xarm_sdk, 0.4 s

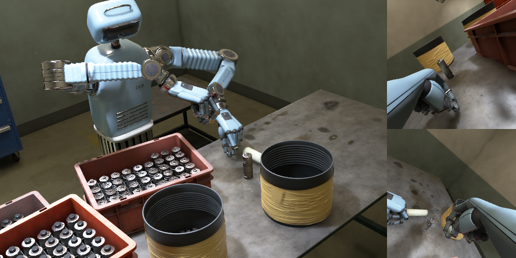R 571 23 1062, -3 -3 -100, 71 70 -4, 0, tips 16 81 126, 25 92 127, 7 93 127, -9 63 64, -21 62 56. L 490 183 829, -1 -14 -99, -98 18 -2, 0, tips 18 -74 126, 17 -103 127, 6 -64 81, -9 -63 64, -21 -62 56. Camera 1718 -819 1793, -72 50 -47, 61 79 -10
right.set_servo_cartesian([570.9, 23.0, 1061.5, -177.5, -0.2, 134.8])
right.set_gripper_position(0)
right.move_thumb(15.6, 81.1, 125.8)
right.move_index(25.1, 92.3, 127.5)
right.move_middle(6.7, 92.5, 126.9)
right.move_ring(-9.3, 62.9, 64.2)
right.move_little(-21.0, 61.6, 56.2)
left.set_servo_cartesian([490.3, 182.5, 829.3, -179.0, -8.0, -100.5])
left.set_gripper_position(0)
left.move_thumb(18.2, -74.3, 126.1)
left.move_index(16.6, -102.9, 127.4)
left.move_middle(6.4, -63.9, 81.3)
left.move_ring(-9.4, -63.3, 63.6)
left.move_little(-21.2, -61.8, 55.6)

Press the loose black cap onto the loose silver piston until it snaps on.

right.set_servo_cartesian([570.8, 22.9, 1061.6, -177.5, -0.2, 134.8])
right.move_thumb(16.0, 82.1, 125.1)
right.move_index(25.4, 92.2, 127.1)
right.move_middle(6.6, 92.3, 126.4)
right.move_ring(-9.8, 63.1, 63.6)
right.move_little(-20.5, 61.4, 55.8)
left.set_servo_cartesian([481.8, 185.2, 825.7, -179.4, -24.5, -97.6])
left.move_thumb(16.7, -75.3, 125.8)
left.move_index(17.6, -98.9, 127.0)
left.move_middle(7.4, -64.6, 78.2)
left.move_ring(-9.3, -62.9, 62.8)
left.move_little(-20.4, -61.7, 55.6)
